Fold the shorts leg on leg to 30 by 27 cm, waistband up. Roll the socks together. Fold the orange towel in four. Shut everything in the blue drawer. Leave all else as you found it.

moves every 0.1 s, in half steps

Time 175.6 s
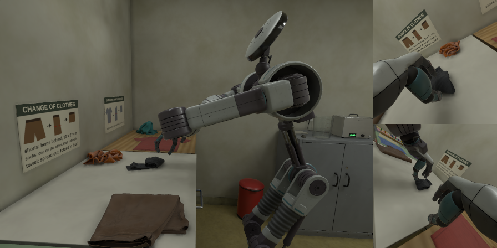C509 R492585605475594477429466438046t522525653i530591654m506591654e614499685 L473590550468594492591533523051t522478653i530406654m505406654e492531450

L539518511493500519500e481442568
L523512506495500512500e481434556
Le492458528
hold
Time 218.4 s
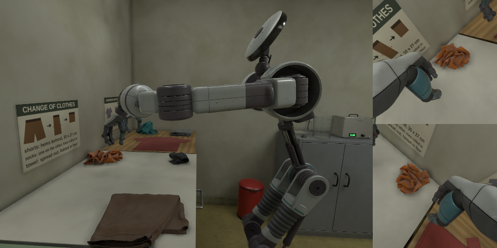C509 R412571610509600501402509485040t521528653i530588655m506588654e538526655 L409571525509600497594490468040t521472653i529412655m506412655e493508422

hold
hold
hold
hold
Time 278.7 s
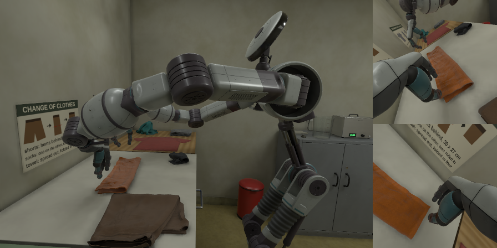C509 R409582560512599508403514481040t521527653i530588655m506588655e520549622 L413588465500599514501514401041t522473653i530412654m505412654e504492398

hold
hold
hold
R508498493498492501500 L501502502
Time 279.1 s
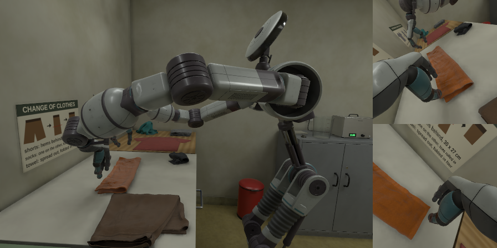C509 R409582560513599508403514480040t521527653i530588655m506588655e520549622 L413588465500599514501514401041t522472653i530412654m505412654e504492398

R519498486498484501500 L501504502498500501500
R527500479498478501500 L500506500
R527500473496476501500 L500504500496500501500
R528502469496474501500 L500508500
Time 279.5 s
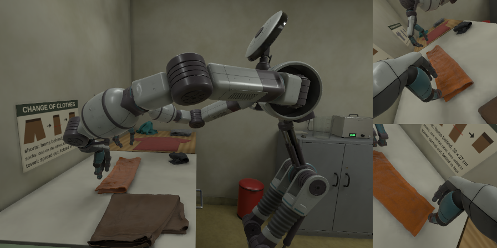C509 R414582555510599508407512465040t521527653i530588655m506588655e522550624 L413589465499599512501512401041t522472653i530412654m505412654e504492398

R527502465496472501500 L500508500
R530500460496470501500 L499508498498500499500
R530500454496468501500 L499508498496500499500
R530500447494466502500 L501508502
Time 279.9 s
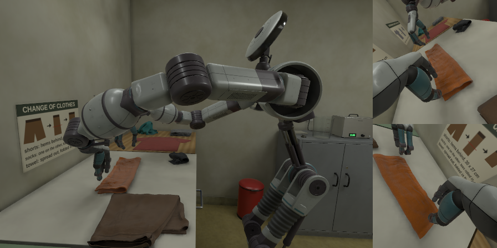C509 R420582547507599508417510445040t521527653i530588655m506588655e524552624 L413590465500599510501510401041t522472653i530412654m505412654e503492399

R531502443494464500500 L501508502496500501500e501508498
R531502436494464500500 L500508500496500501500e501512496
R529500431496464501500 L499510498496500499500e501512498
R528500427496462501500e487502477 L501512498
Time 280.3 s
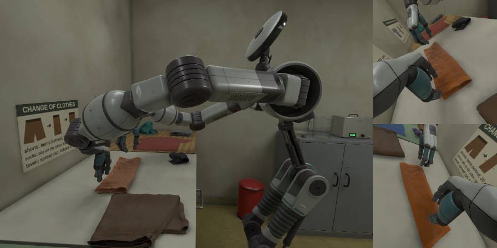C509 R426582534504600506433508426040t521527653i530588655m506588655e523554621 L413592465500600508501508400041t522472653i530412654m505412654e503493399

R528498425494462502500 L500510500496500501500
R527500423494462500500 L500508500496500501500
R529506416496462499500 L501510502496500499500
R527508408496462501500 L500510500496498499500
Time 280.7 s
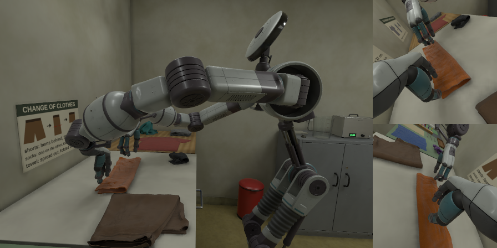C509 R431582517503600504456505410040t521527653i530588655m506588655e519555614 L413594465500600505501505400041t522472653i530412654m505412654e503494400

R524512399496464501500 L498508501
R522516393496464501500 L500508500496500501500
R522518391496466501500 L500510500
R517520395496466501500 L500508500496500499500
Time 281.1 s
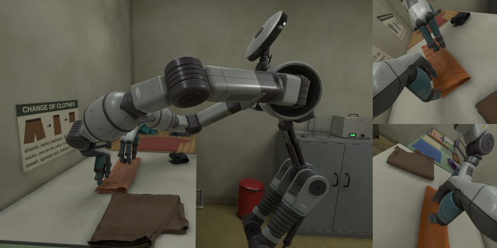C509 R436586496501600502479502402040t521527653i530588655m506589655e514556600 L413596465500600503502503400041t522472653i530412654m505412654e502494401

R512522400496468501500e475496424 L500508500
R506524408496472501500 L500508500496500501500
R503526418496478501500 L502510499
R501530427498486499500 L502508499498500501500
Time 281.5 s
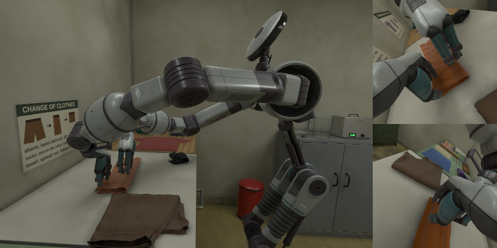C509 R437591478500600500498500400040t521527653i530588655m506589655e510556585 L413598465499600501502501400041t522472653i530412654m505412654e502494402

R499532434498492501500 L500504500498498499500
R499534440498494501500 L498504501
R499532448498494501500 L499504502498500501500e500508500
R499520469 L500504500e501508498
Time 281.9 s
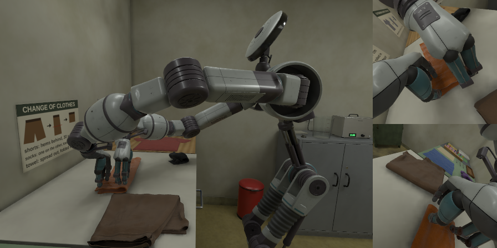C509 R437597466501600499502499400040t521527653i530588655m506589655e509556573 L413599465500600499502499400041t522472653i530412654m505412654e501494402

R498508488 Le501504498
hold
hold
hold
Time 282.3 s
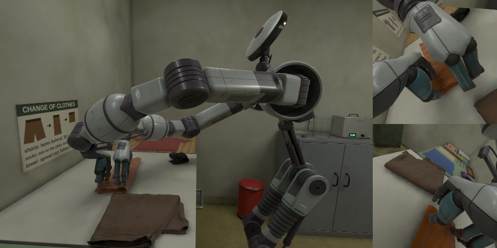C509 R437598466501600499502499400040t521527653i530588655m506589655e509556571 L413599465500600499502499400041t522472653i530412654m505412654e502495402

hold
R500504500 L500502500
R498516499504500501500 L502514499502500499500
R495532497506500500500 L502528499504500499500
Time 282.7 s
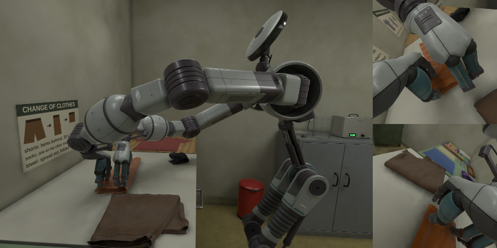C509 R437599466500600500502500400040t521527653i530588655m506589655e509557571 L413599465500600500502500400041t522472653i530412654m505412654e502495402

R494540495507500502500 L501538498506498500500
R493540498507500502500 L501536496508498500500
R496528501 L501526496
R498516501 L502514499
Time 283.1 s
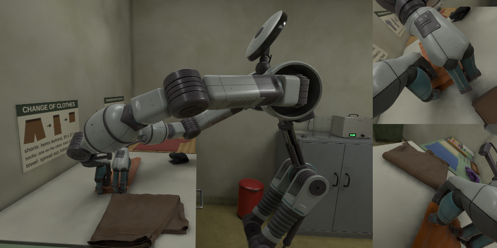C509 R435606465500600504502504400040t521527653i530588655m506589655e509557568 L413606464500600505503505400040t522472653i530412654m505412654e502501402

R501508502 L501508502
R500510500
R498510501
Lm501499501
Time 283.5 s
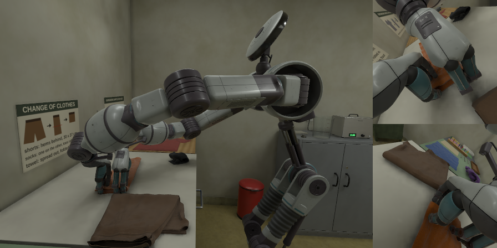C509 R436607465499600505502505400040t521528653i530588655m506589655e509557568 L413606465500600505503505400040t522472653i530413654m505413654e502502402

hold
Lt499500500
Li501498501m500498501
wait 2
Rt500501500i500498500m500498500 Lt500498500i500501500m500500501
Rt500505500i500495500m500495500 Lt500495500i500505500m500504500
Ri500495500m500495500
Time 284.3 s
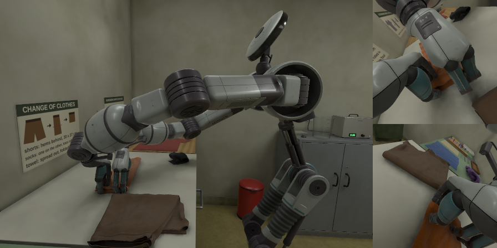C509 R436607465499600505502505400039t521528653i530587655m506588655e509557568 L413606465500600505503505400039t521472653i530413655m506413654e502502402

Ri500495500m500495500 Lt500495500i500506500m500505500
Rt500505500i500495500m500495500 Lt500496500i500506500m500504500
Rt500505500i500495500m500495500 Lt500496500i500506500m500504500
Rt500505500i500495500m500495500 Lt500496500i500506500m500504500
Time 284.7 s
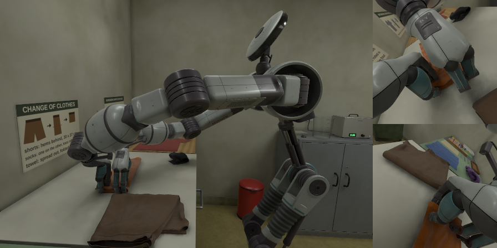C509 R436607466499600505502505400028t521532654i530580655m506580655e509557568 L413606465500600505503505400026t521465653i530419655m506418654e502502402

R499508498t500506500i500495500m500495500 Lt500496500i500507499m500504500
Rt500501500i500494500m500495500 L499510496t500496500i500507499m500504500
Ri500494500m500495500 Lt500496500i500507500m500504501
Ri500494500m500494500 Lt500495500m500504501
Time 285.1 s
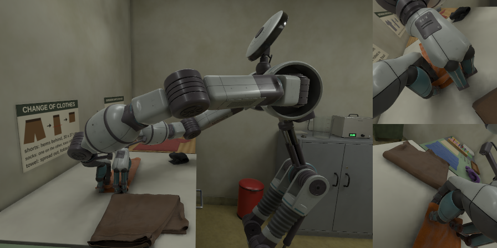C509 R436607466499600505502505400021t521533654i530574655m506574655e509557568 L413606465500600505503505400017t522461653i530425655m506424654e502502402

Ri500494500m500494500 Lt500495500i500501500m500504501
Ri500493500m500494500 L499510496t500495500m500505500
Ri500493499m500494499 Lt500495500m500506500
Ri500492499m500494500 Lt500494500m500506500
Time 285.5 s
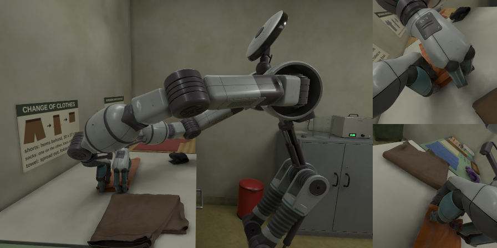C509 R436607465499600505502505400014t521532654i530567655m506567655e509557568 L413606465500600505503505400010t522457654i530426655m506428655e502502402

Ri500494499m500494500 L499508496t500494499m500501499
Rm500495500 Lt500493499
Rt502517497i499492497m500496498 Lt500492497i500505498m500504498
Rt503531491i498484493m501493495 L499510498t501480493i499514495m500509497
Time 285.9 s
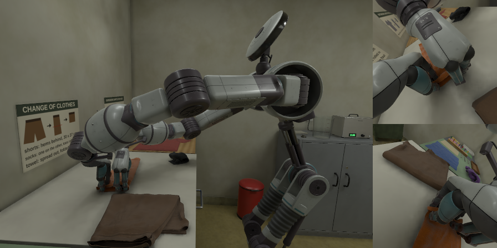C509 R436607465499600505502505400007t521534654i530561654m506562655e509557568 L413606465500600505503505400007t522453654i530425655m506428655e502502402

Rt505542485i498477489m501489493 Lt503469486i499522491m500514495
Ri500477488 Lt504465483i499524490m501514494
Rm501490495 Lt504466484m501513494
Rt504536485i499476488m502489495
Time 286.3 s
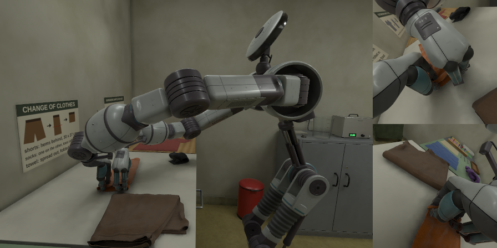C509 R435607466499600505502505400000t522541653i529561654m505560653e509557568 L413606465500600505503505400002t523451653i530428654m506431654e502502402

hold
R502510499
hold
R502510499
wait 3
L499508496
hold
hold
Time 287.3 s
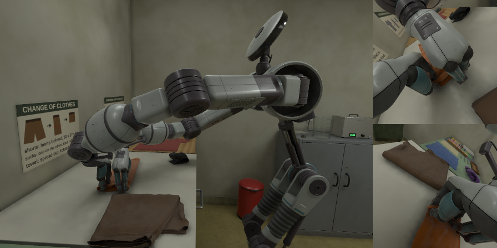C509 R435606465499600504502505400000t523541653i530560654m510560654e509557568 L413606465500600505503505400002t523451653i530428654m506431654e502502401

R502508499
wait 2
R501500502501500498500 L498500499
R502490506 L497492503
R500480508 L496482507
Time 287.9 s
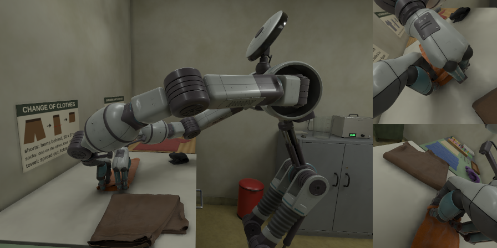C509 R435605466500600505503505400000t523541653i530560654m510560654e509557568 L413605465500600504503504400001t523451653i530428654m506431654e502501401

R500470515499498498500 L498474513500498500500
R501462518 L497466518
R501460523 L498462521
R501458531 L499458532498500501500
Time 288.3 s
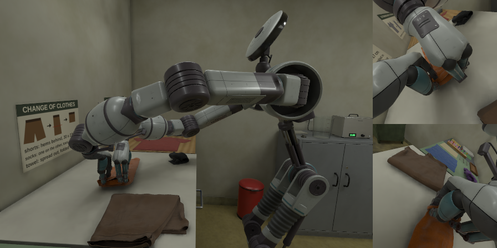C509 R435598470500600505504505400000t523541653i530560654m510560654e508555571 L413598469500600505504505400001t523451653i530428654m506431654e502497401

R499452540498498499500 L496450543496500499500
R498444557496498499500 L494442558496500499500
R498440570494500500500 L496438570494500500500
R498440578 L498438576
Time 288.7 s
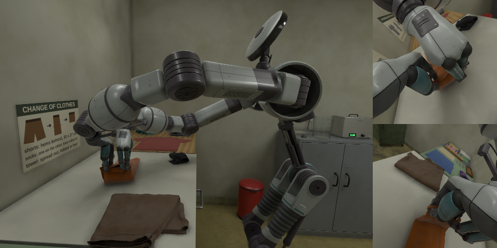C509 R434588480500600502504502400000t523541653i530560654m510560654e508553580 L413588478500600502504502400001t523451653i530428654m506431654e500489405

R500442577495500497500 L497438580494498500500
R498444576493500498500e504486561 L496442576494498500500
R497448574493500498500e506486561 L494444577492500500500
R496450578493500498500e509488560 L494448577492500500500
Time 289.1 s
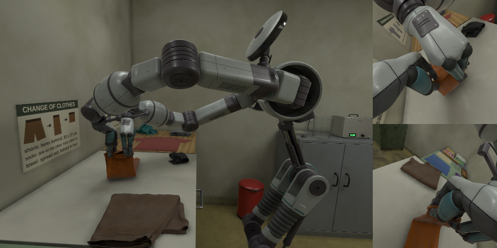C509 R434575496501600497504497400000t523541653i530560654m510560654e509550593 L412575495500600497504497400001t523451653i530428654m506432654e497480415

R496452578491500498500e512490555 L495450581492500500500
R496462578491500498500 L494460579492500500500e485474561
R497476574491500498500 L496472576490500501500e483486561
R498494571491500498500 L496492572489500499500
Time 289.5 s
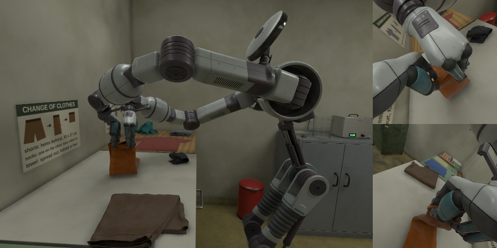C509 R433568510501600492504492400000t523541653i530560654m510560654e512549604 L411569509500600492504492400001t523451653i530428654m506432654e494474427

R497506568489500499500 L494504571489500499500
R497520568489500499500 L493518569487500500500
R497532568489500499500 L497532566487500500500
R498542563489500499500 L498544563488500502500
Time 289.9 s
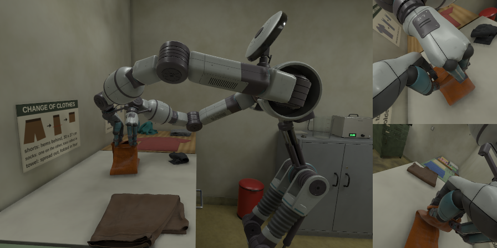C509 R433572525501599483504483401000t523541653i530560654m510560654e517553612 L410572524502598483504483402001t523451653i530428654m506432654e490475442

R496550557489500499500 L496548557490500501500t503466484e487538562
R498536534 L496534537e491534538
R498518515 L498516513496500501500e496518514
R501502498500500500500
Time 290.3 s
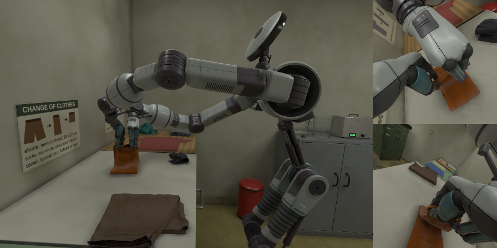C509 R432578532502598479504479402000t523541653i530560654m510559654e521557616 L410578530501598478504478402001t523451653i530428654m506432654e488480451

hold
hold
hold
hold
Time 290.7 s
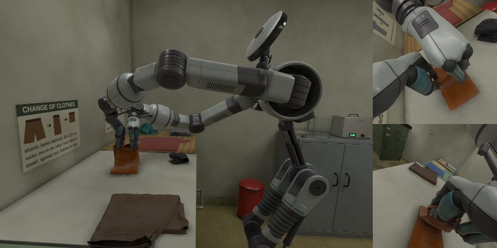C509 R432578531502598479504479402000t523541653i530560654m510559654e522557616 L410578530501598478504478402001t523451653i530428654m506432654e488480451

hold
hold
R497522526496498499500 L495520526496498499500e495532526
R493544554490498501500 L491542553492498500500e490558557
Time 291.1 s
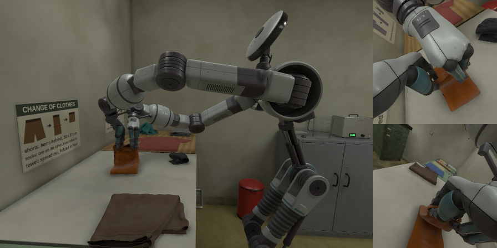C509 R432580534502597478505478403000t523541653i530560654m510559654e522557616 L410580533501597477505477403001t523451653i530428654m506432654e488482452

R490560570487498500500 L491558567489498499500e491570576
R488554566487498500500 L487550562487498500500e499552580
R493544552492498500500 L492540550490498501500
R497542540494500500500 L497540540494498502500
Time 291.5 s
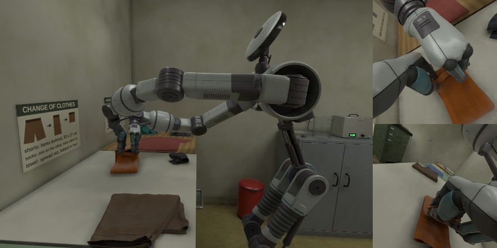C509 R430590546502595470506470405000t523542653i531560654m510559654e527561619 L408590545502595470505470405001t523451653i530428654m506432654e487494468

R498534534 L498534534496498501500
R498534534498498499500 L497532532496498501500
R497534532498498501500 L497534532
R496532528496498501500 L498530528496498501500e504542534
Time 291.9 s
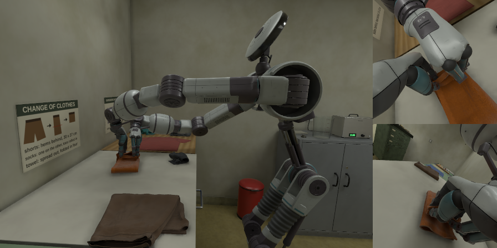C509 R430596552503595468507468406000t523542653i531560654m510559654e528563620 L408596550503595469507469405001t523452653i530429654m506432654e488501477

R498526521 L498526521e505542530
R500520513498500499500 L500522513496500499500e508534527
R500510506 L500512506496500501500e505516517
hold
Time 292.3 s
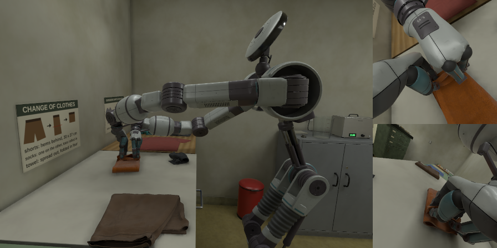C509 R429600555503594466507466406000t523542653i531560654m510559654e529564620 L408600553503594466507466406001t523452653i530429654m506432654e489508483

hold
hold
hold
hold
Rt503534486i498477489 L498498501502500499500
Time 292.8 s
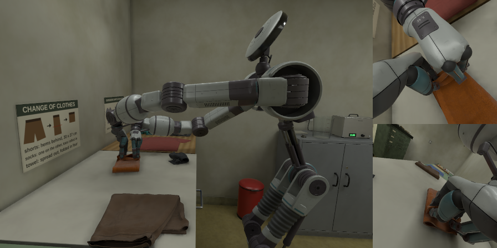C509 R429600555503594466507466406000t523542653i531560654m510559654e529564620 L407600553503594466507466406001t523452653i530429654m506432654e489507483

R500500500502500501500t501524491i498488494m497498496 Lt502478490i499513494m500504497
R501498502t499503498i500512501m497513500 L500498500504500499500t500502498i499496499m500490500e498508488
R501496502504498501500t499488501i501524501m498527502 L501498502504500501500t499519500i500485501m500485500e497510484
Rt500483501i501524501m498522501 L500498500504500501500t499522501i500483501m500482501e497510484
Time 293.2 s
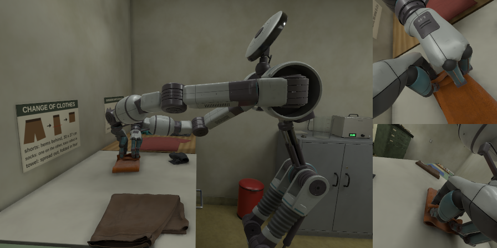C509 R430600555503595468507468406008t522542652i530571655m507571654e529564620 L407600553503595468507468405012t522456652i530423654m506424654e489509481

R500496500504500501500i500520499m499518500 L501496502504500501500t499521501i500485501m500486501e496508487
R501498502504500501500t500493500i500508499 Lt500508500i500495500m500493500e498510486
R501498502504500501500m500504500 L501500502504500501500t500501500m500498500
R498496501504500501500 Li500502500
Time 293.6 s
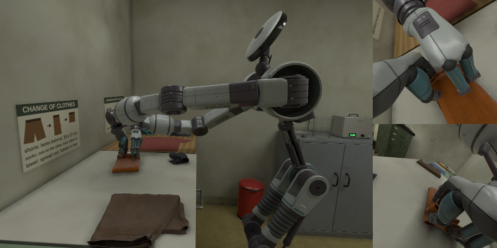C509 R430600556502595470508470405041t522527653i530589654m506588654e528563621 L408600554503595470507470405043t521474653i530410655m506411654e489510478

R500498500t500501500 L500496500504500501500
L501500502502500499500
R501500502
hold
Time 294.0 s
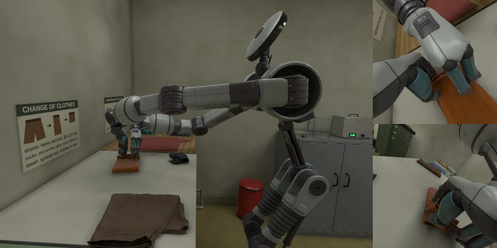C509 R429599556502596472508472404040t522528653i530589654m506589654e528562621 L407599554502596473507472404041t521473653i530412655m506411654e489510477

L500500500
hold
hold
R500498506502500499500 L500500506502500499500
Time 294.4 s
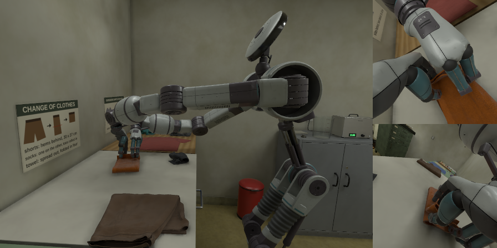C509 R429599556502596472508472404040t522528653i530589654m506589654e528562621 L407599554502596472507472404041t521473653i530412655m506411654e489510477

R498498515504500501500 L501498518504500501500
R497496524506500500500 L502496527506500500500
R499494525508500500500e498482515 L500494527506500500500e503512510
R501492523508500500500e499482517 L499492523506500500500e504516507
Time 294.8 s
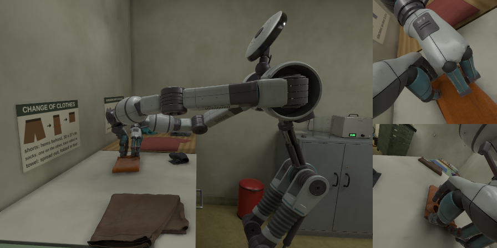C509 R429598561502597477508477403040t522528653i530589654m506589654e528560623 L407598559502597476508476403041t521473653i530412655m506411654e489511479

R500490521506500500500 L499492517507500502500e499514498
R501484518508502500500 L498484513509500502500
R505476517511504501500 L498478507511498501500
R510466514511506501500 L498466507511498501500
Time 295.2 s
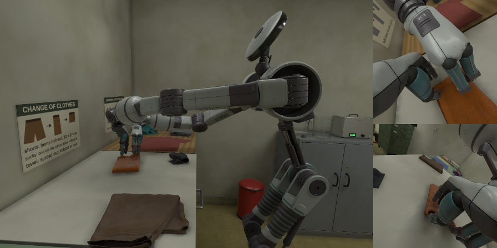C509 R429595564502598482506482402040t522528653i530589654m506589654e528557626 L407595562502598481508481402041t521473653i530412655m506411654e489513477

R514456512511506501500 L499454504513496500500
R516442512511506501500 L499442502513496500500
R520436511513506500500 L498436501513496500500
R517450508508506500500 L500450500509498502500
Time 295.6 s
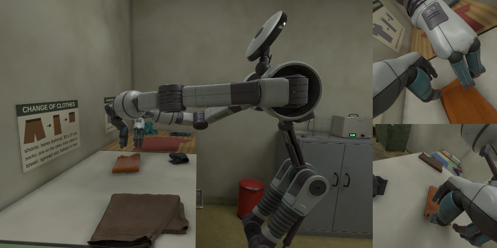C509 R433583567500600491501491400040t522528653i530589654m506589654e530554632 L406583563501600491511491401041t521473653i530412655m506411654e488508470

R507474504 L500474500
hold
hold
hold
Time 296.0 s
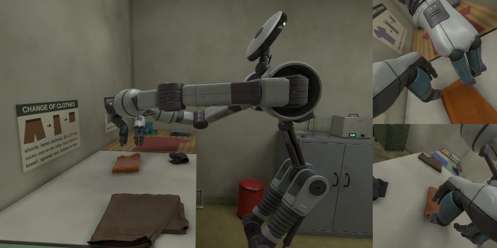C509 R433582568500600491500491400040t522528653i530589654m506589654e531553633 L406582563501600491511491401041t521473653i530412655m506411654e487506468

hold
hold
R502498499
L502500499
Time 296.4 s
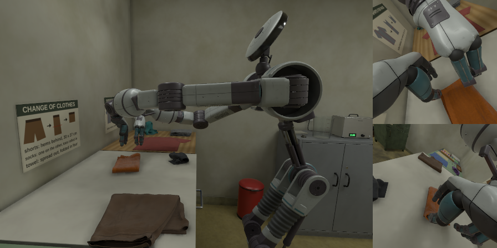C509 R434582567500600491501491400040t522528653i530589654m506589654e531553633 L406581563501600491511491401041t521473653i530412655m506411654e487506468

R500500500
hold
hold
R509494508500508500500 L504500484504500499500t500498500i500502500m500502500
